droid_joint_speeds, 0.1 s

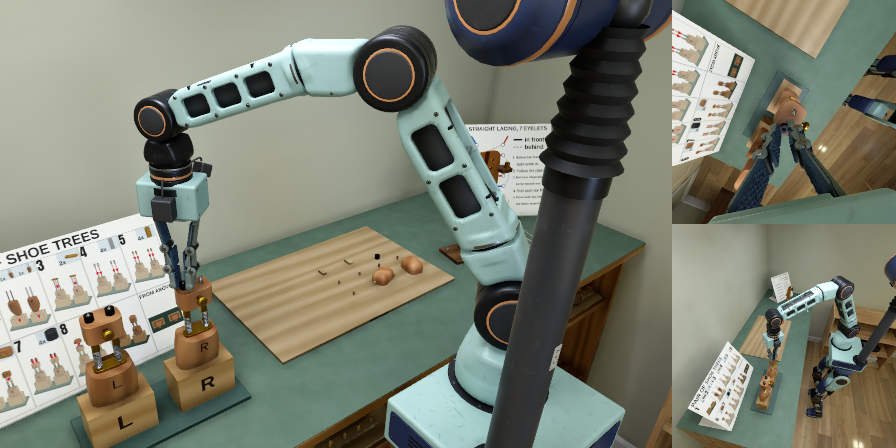R joints -36 27 -1 85 1 68 79, 464 310 288, 0 1 -100, -70 -72 -1, 14. Torso joints 438. Base. Camera -309 594 811, 69 -55 -47, -61 -79 3

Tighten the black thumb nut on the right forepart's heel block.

[-0.01, 0.03, -0.08, -0.04, 0.12, 0.06, 0.45, 1.00, 0.000, 0.000, 0.000, 0.00]
